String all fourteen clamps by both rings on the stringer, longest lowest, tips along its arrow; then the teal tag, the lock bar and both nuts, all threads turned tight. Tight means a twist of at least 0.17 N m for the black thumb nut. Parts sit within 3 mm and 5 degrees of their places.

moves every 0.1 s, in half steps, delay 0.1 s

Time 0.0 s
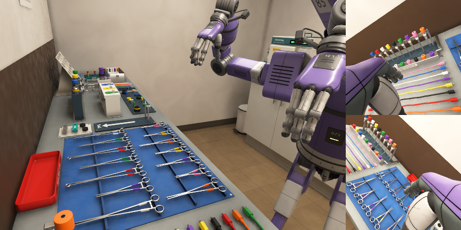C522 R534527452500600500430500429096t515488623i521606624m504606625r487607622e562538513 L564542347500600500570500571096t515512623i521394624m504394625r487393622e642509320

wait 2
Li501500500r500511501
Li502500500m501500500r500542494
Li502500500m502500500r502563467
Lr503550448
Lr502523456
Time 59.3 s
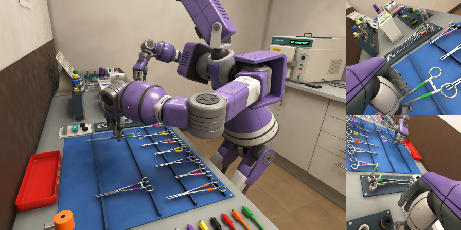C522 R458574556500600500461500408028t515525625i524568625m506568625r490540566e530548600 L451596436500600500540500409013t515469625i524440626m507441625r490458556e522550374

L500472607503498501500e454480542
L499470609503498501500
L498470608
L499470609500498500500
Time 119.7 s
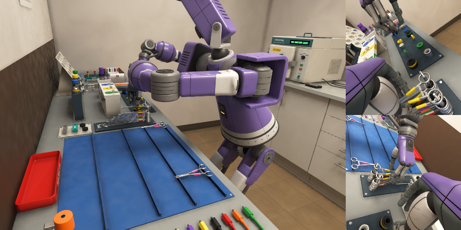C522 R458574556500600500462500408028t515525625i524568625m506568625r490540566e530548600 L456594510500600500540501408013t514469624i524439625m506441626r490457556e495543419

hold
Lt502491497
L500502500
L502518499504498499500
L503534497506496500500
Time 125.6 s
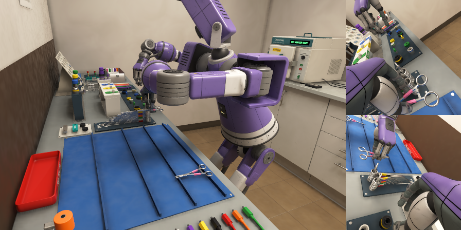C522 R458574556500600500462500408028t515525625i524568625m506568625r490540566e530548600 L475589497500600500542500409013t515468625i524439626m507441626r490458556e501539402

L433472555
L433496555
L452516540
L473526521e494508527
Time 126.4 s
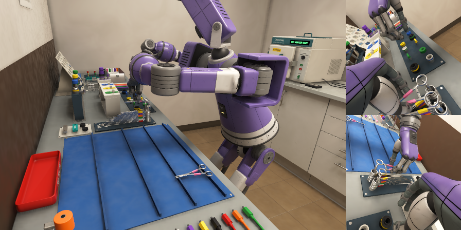C522 R458574556500600500462500408028t515525625i524568625m506568625r490540566e530548600 L458586510501600501543500410013t515468625i524439626m507441626r490458556e495538419

L501514497
L501528497
L501538497
L499536498
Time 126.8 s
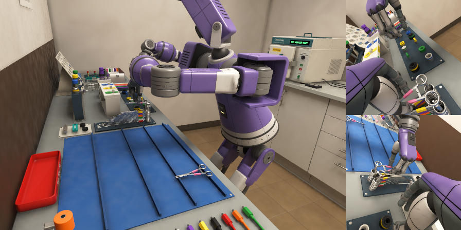C522 R458574556500600500462500408028t515525625i524568625m506568625r490540566e530548600 L458589510500600501543501410013t516468625i524439626m506442625r490457556e495540419

L500522500
Lt501487497m500504499
hold
L500500500
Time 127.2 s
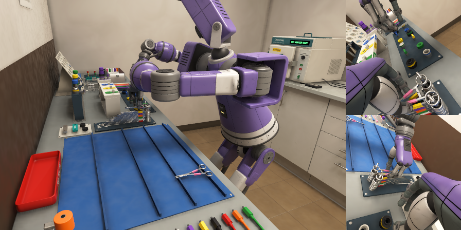C522 R458574556500600500462500408028t515525625i524568625m506568625r490540566e530548600 L458594510500600501543501410013t516468625i524439626m506442625r490457556e496543419

L500502500
L498516501501504496500
L498528501501506491500
L498522501
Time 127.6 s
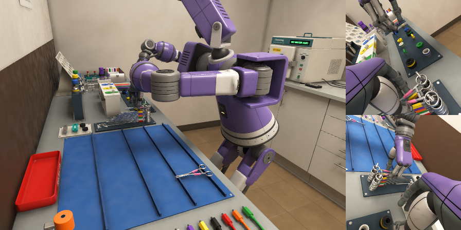C522 R458574556500600500462500408028t515525625i524568625m506568625r490540566e530548600 L458595510501600501542500409013t515468625i524438626m507441626r490457556e496544419

hold
hold
L500502500t501491497i499506498m499504498
Lt500497499i500502499m500501499
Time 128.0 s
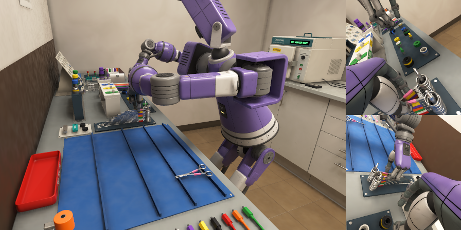C522 R458574556500600500462500408028t515525625i524568625m506568625r490540566e530548600 L458597510504600501541499409013t515468625i524439626m507441626r490457556e496546420

Lt500501500i500499500m500499500
Lt500501500i500498500m500498500
Lt500501500i500498500m500498500
Lt500502500i500498500m500497500
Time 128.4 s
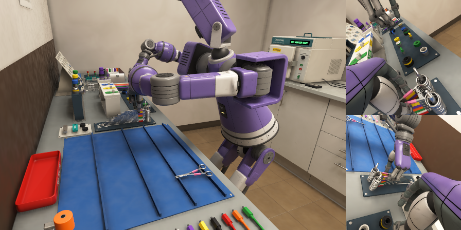C522 R458574556500600500462500408028t515525625i524568625m506568625r490540566e530548600 L458597510504600501541499409017t515470625i524437626m506439626r490457556e496546420

Lt501505500i500495500m500494500r500501502
Lt501508500i500493500m500491500r500501505
Lt500505500i500495500m500493500r500503506
Lt500502499r500502506
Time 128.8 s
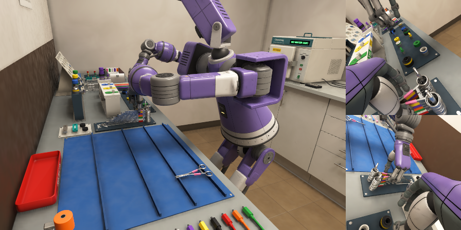C522 R458574556500600500462500408028t515525625i524568625m506568625r490540566e530548600 L458598510504600501541499409030t515476625i524431626m506432626r490458559e496546420

Lr500501505
hold
Lr500500502
hold
L501496497
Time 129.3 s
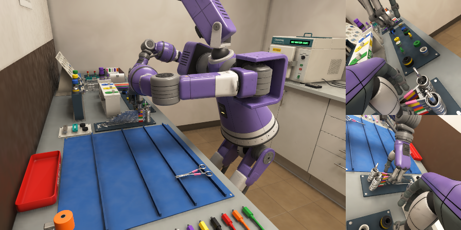C522 R458574556500600500462500408028t515525625i524568625m506568625r490540566e530548600 L458598510504600501541499409032t515477624i524430626m507430626r490460565e496546420

L508478485
L518464469
L534474441500502500500e516478432
L550494413e529486405
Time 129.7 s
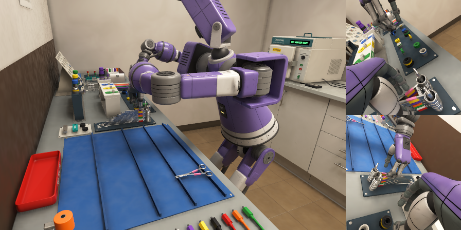C522 R458574556500600500462500408028t515525625i524568625m506568625r490540566e530548600 L461593506504600501541500409032t515477624i524430626m507430626r490460566e496544416

L558508400
L558508400500500500500
L557510400
L558510398498500501500e565500406
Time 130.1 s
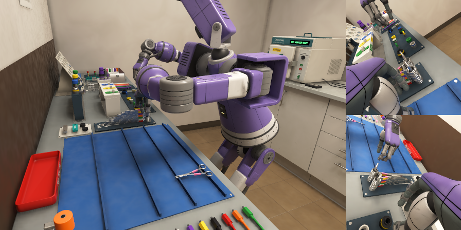C522 R458574556500600500462500408028t515525625i524568625m506568625r490540566e530548600 L472594486503600502540500408032t515477624i524430626m507430626r490460566e504543395

L558510400e574500409
L558510400497502499500e580500416
L557510400e590502419
L558510398500502500500e602502424
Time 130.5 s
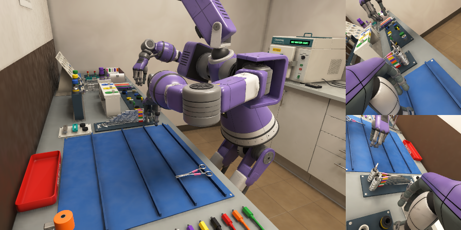C522 R458574556500600500462500408028t515525625i524568625m506568625r490540566e530548600 L484596465502600501540500408032t515477624i524430626m507430626r490460566e519543376

L560510397
L559510402
L557510402497500499500
L557510400498500501500
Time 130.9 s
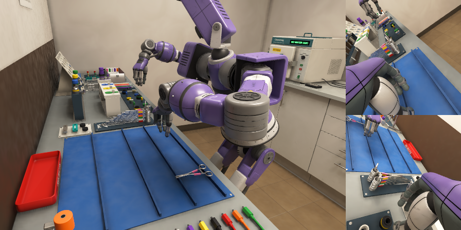C522 R458574556500600500462500408028t515525625i524568625m506568625r490540566e530548600 L496597444501600501539500408032t515477624i524430626m507430626r490460566e542544361

L556510398498502501500
L557508400e627490485
L557510400e623488497
L557510400500500500500e619486506
